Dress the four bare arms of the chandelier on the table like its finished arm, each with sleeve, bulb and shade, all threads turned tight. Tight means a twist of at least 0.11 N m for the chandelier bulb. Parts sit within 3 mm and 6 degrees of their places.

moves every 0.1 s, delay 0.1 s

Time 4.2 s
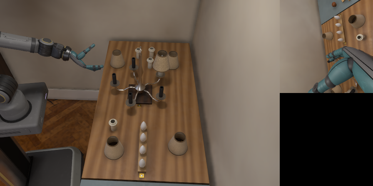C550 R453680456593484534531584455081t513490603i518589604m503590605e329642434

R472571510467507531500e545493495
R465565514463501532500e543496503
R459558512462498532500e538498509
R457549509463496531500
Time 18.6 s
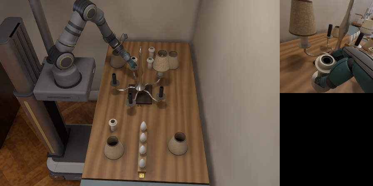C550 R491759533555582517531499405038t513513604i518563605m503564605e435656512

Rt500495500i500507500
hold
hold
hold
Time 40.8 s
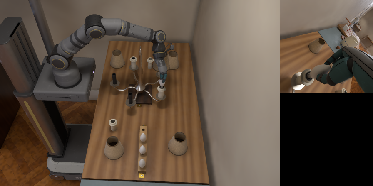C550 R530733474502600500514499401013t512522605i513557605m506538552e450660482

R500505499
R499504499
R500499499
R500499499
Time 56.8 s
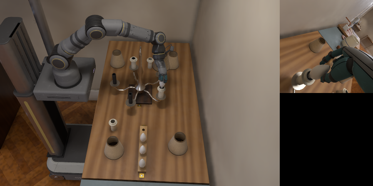C550 R530735473502600499514499401008t502525605i522554605m505538558e451661482

Rt511511497i494490497
Rt511512497
Rt509513496i497489497
Rt504499499i498502500
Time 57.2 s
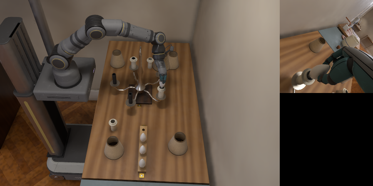C550 R529735473502600500514499401012t509522605i516556605m505538558e450661482

Rt502496499i498505500
Ri499506500
Rt496498500i504504500
Rt489501500i511499500
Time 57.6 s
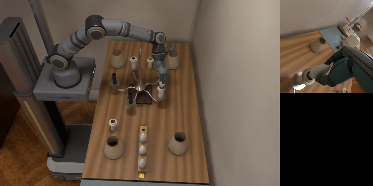C550 R530735473502600499514499401018t513519605i512560605m505538558e451661482

Rt484506500i515494500
Rt486508500i513492500
Rt494509500i506491499
Rt504512500i498490498
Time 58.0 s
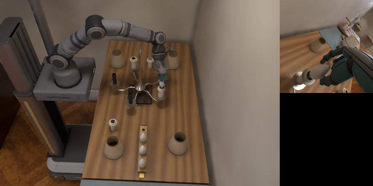C550 R530735473502600500514499401013t499522605i526557605m505538558e451661482

Rt510513500i493488497
Rt511508500
hold
Rt510506499i494492497
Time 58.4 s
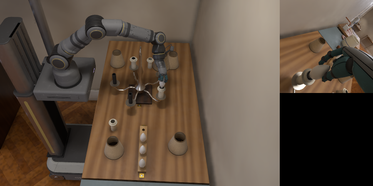C550 R530735473502600500514499401003t500529605i526551605m505538558e451661482

Rt511507498i493492496
Rt512508497i493492496
Rt512509497i493492496
R500500500t512510497i494491497
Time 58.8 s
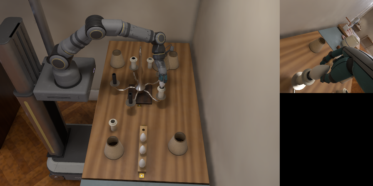C550 R530735473502600500514499401008t503525605i522554605m505538558e451661482

Rt511512497i494490497
Rt510513496
Rt505500500i497501500
Rt503497499i499504500
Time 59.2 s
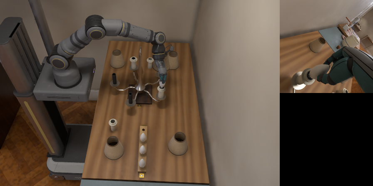C550 R529735473502600499514499401012t510522605i514556605m505538558e450661482

Rt501496500i499506500
Rt498497500i502504500
Rt491499500i508501500
Rt485504500i514496500
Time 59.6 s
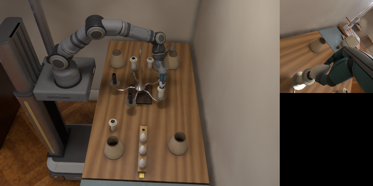C550 R530735473502600500514499401018t513519605i512560605m505538558e451661482

Rt485508499i515493500
Rt491509499i509492499
Rt501511500i501490499
Rt508512500i494488498
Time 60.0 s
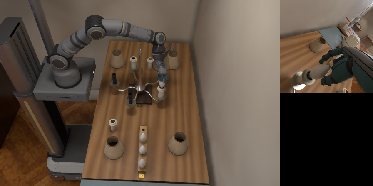C550 R530735473502600500514499401011t497524605i528556605m505538558e451661482

Rt510512499i493488497
Rt510507500i494492497
Ri494492497
Rt511506499i493492497
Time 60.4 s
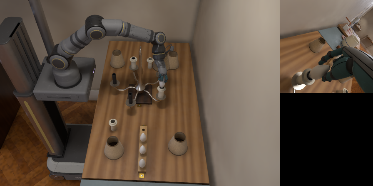C550 R530735473502600500514499401003t500529605i526551605m505538558e451661482

Rt512507498i493492496
Rt512508497i493492496
Rt512510497i493491496
Rt511511497i494490497
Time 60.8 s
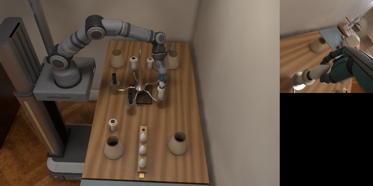C550 R530735473502600500514499401009t504524605i520554605m505538558e451661482

Rt510512496
Rt509513496
Rt504498499i499503500
Rt502496500i498506500
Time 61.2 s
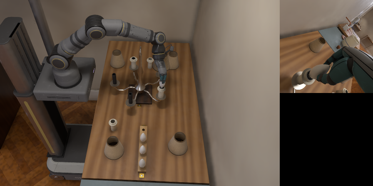C550 R529735473502600500514499401013t512522605i513556605m505538558e451661482

Rt500496500i500505500
R500501499t494498500i505503500
Rt487502500i512498500
Rt484506500i515494500
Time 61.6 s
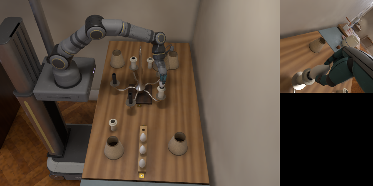C550 R530735473502600499514499401019t513518605i512561605m505538558e451661482

Rt488508500i512492500
Rt497510499i504491499
Rt505512500i496489498
Rt510513499i493487496
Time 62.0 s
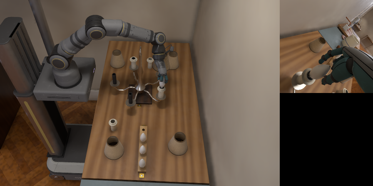C550 R529735473502600500514499401009t497525605i528554605m505538558e451661482

Rt510507500i493491497
Rt510507499
Rt511506499i494492497
R500500500i494492497
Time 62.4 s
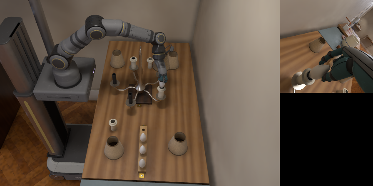C550 R530735473502600500514499401005t501528605i525552605m505538558e451661482

Rt511508498i493492497
Rt512509497i493491496
Rt512510496i493490496
Rt511512496
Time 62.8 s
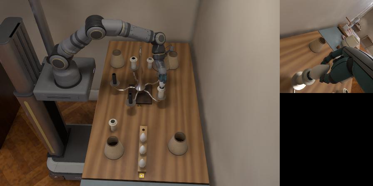C550 R529735473502600500514499401009t504525605i520555605m505538558e451661482

Rt509513497i497489497
Rt504500500i498502500
Rt503497500i499505500
Rt502496500i499505500
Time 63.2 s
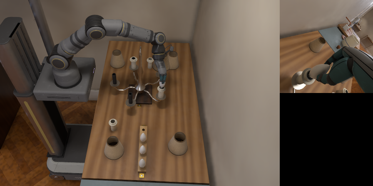C550 R529735473502600499514499401013t512521605i512556605m505538558e451661482

Rt498497500i503504500
Rt490500500i510500500
Rt485505500i515495500
Rt485508499i514493500
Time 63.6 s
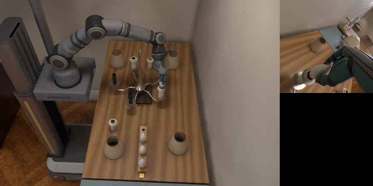C550 R530735473502600500514499401019t510518605i515561605m505538558e451661482

Rt493509499i507492499
Rt502511499i499490498
Rt509513499i494487497
Rt511508500i493490498
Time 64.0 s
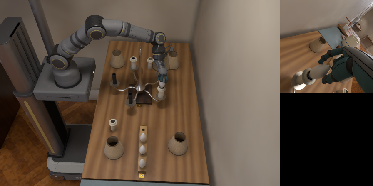C550 R530735473502600500514499401006t498527605i528553604m505538558e451661482

hold
Rt510506499i494492497
Rt511507499i494492497
Rt511508498i493492496
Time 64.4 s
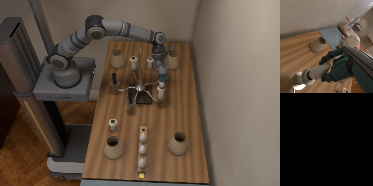C550 R530735473502600499514499401005t501527605i525552605m505538558e451661482

Rt512509497i493492496
Rt512510497i493491496
Rt511511497i494490497
Rt510512497
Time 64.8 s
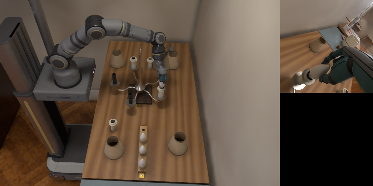C550 R529735473502600500514499401011t506523605i518556605m505538558e451661482

Rt505500499i496501500
Rt503498499i498503500
Rt502496500i499505500
Rt500497500i501504500
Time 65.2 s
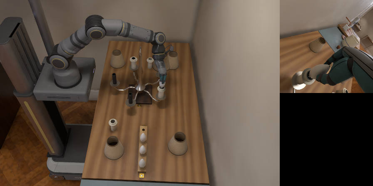C550 R529735474502600500514499401014t512521605i512557605m505538558e451661482

R500500499t493499500i507502500
Rt486503500i513497500
Rt484507500i515493500
Rt489508499i510492499
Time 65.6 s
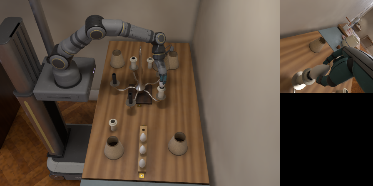C550 R530735473502600500514499401018t507519605i518561605m505538558e451661482

Rt498510500i502491499
Rt506512500i495489498
Rt510513499i493488497
R500500500t510507500i494491498
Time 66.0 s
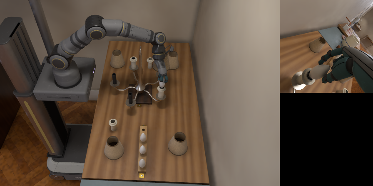C550 R530735473502600500514499401004t499528605i527552605m505538558e451661482

Rt510506499
Rt511506499i494492497
Rt511507498i493492496
Rt512508498i493492496
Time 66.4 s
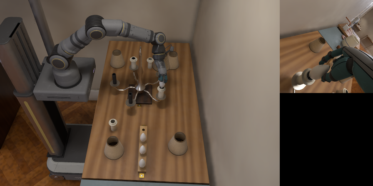C550 R529735473502600499514499401005t501527605i525552605m505538558e451661482

Rt512509497i493491496
Rt512510497i494490497
Rt511512497i495489497
hold
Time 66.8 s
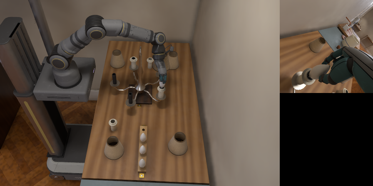C550 R529735473502600499514499401011t506524605i518556605m505538558e451661482

Rt504499500i498502500
Rt503496500i499505500
Rt501495500
Rt496497500i504503500
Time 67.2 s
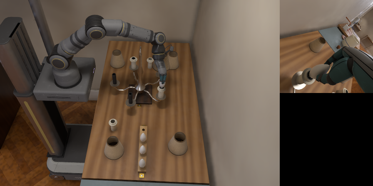C550 R529735474502600499514499401015t512521605i512558605m505538558e451661482

R500500499t489501500i511499500
Rt484506500i515495500
Rt486508499i513493500
Rt495509499i506492499
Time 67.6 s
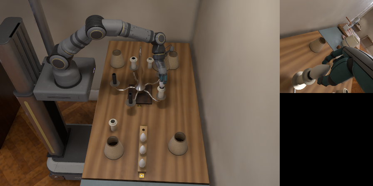C550 R530735474502600500514499401017t504519606i522560605m505538558e451661482

Rt504512499i498489498
Rt509513500i493487497
Rt511508500i494490497
Ri494492497
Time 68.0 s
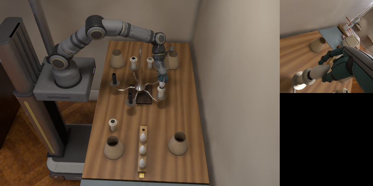C550 R530735473502600500514499401004t499529605i527551605m505538558e451661482

Rt511506499i494492497
Rt511507498i493492496
Rt512508497i493492496
Rt512509497i493491496
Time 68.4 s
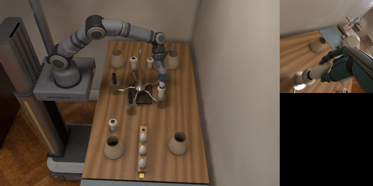C550 R530735473502600500514499401007t502526605i524553605m505538558e451661482

Rt511510497i493491497
Rt511512497
Ri496489497
Rt505500500i497501500
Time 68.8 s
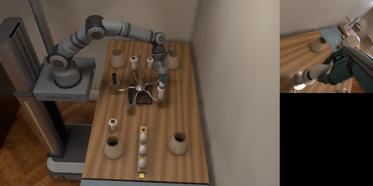C550 R529735473502600500514499401012t508523605i516556605m505538558e451661482

Rt503497499i498504500
Rt501496499i499505500
Rt498497500i502504500
R500500499t491499500i508501500
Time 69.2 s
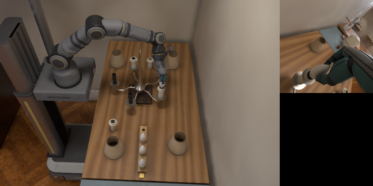C550 R530735474502600500514499401017t513520605i512559605m505538558e451661482

Rt485504500i514496500
Rt485507500i515493500
Rt491509499i509492499
Rt501511500i501490499
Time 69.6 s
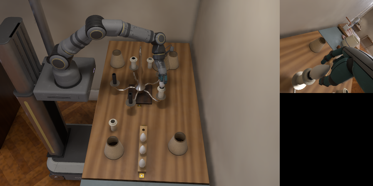C550 R530735473502600500514499401015t500521605i525558605m505538558e451661482

Rt508513500i494488498
Rt510512499i493488497
Rt510507500i494491497
Ri494492497
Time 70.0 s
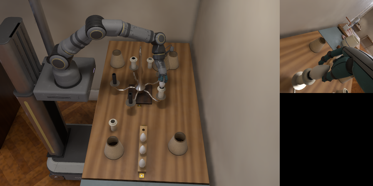C550 R530735473502600500514499401003t500529605i526551605m505538558e451661482

Rt511506499i493492496
Rt512507498i493492496
Rt512508497i493492496
Rt512509497i493491497
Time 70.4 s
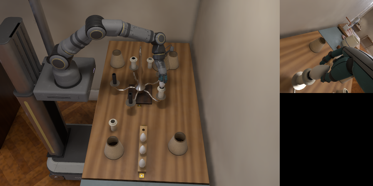C550 R530735473502600500514499401007t502526605i522553605m505538558e451661482

Rt512511497i494490497
hold
Rt508513496i498489497
Rt504498500i498503500
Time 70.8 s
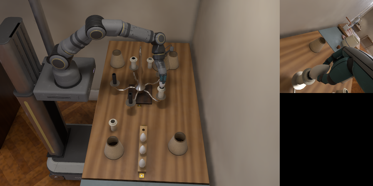C550 R529735473502600500514499401012t511522605i514556605m505538558e451661482

Rt502496500i498505500
Rt500496500i500505500
R500501499t494498500i505503500
Rt487502500i512499500
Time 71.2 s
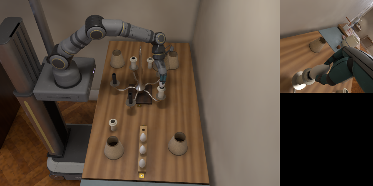C550 R530735473502600500514499401018t513519605i512560605m505538558e451661482

Rt484506499i515494499
Rt488508499i512492500
Rt497510499i504491499
Rt505512500i496489498
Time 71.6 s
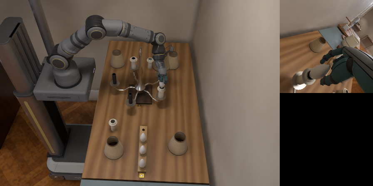C550 R529736473502600500514499401012t498522605i527557605m505538558e451661482

Rt510513499i493487496
Rt511507500i494491497
hold
Rt511506499i494492497
